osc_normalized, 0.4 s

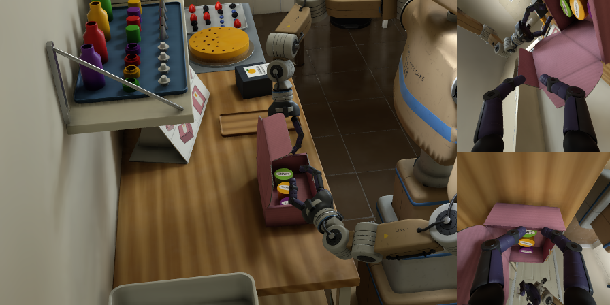R 417 -116 86, 0 41 -91, -100 -2 -1, 25, tips 0 -21 146, 0 20 147. L 427 140 183, 26 -96 10, 62 9 -78, 24, tips 0 18 145, 0 -22 146. Base. Camera 659 1455 1237, -4 -81 -59, -99 9 -6

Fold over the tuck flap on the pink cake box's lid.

[0.067, -0.108, 0.226, 0.207, -0.011, -0.047, 0.61, 0.000, 0.023, -0.007, 0.000, -0.004, -0.006, 0.051, 0.135, 0.011, 0.353, -0.263, -0.120, 0.64, 0.000, 0.000, 0.000, 0.000, 0.000, 0.000, 0.000, 0.000, 0.000]
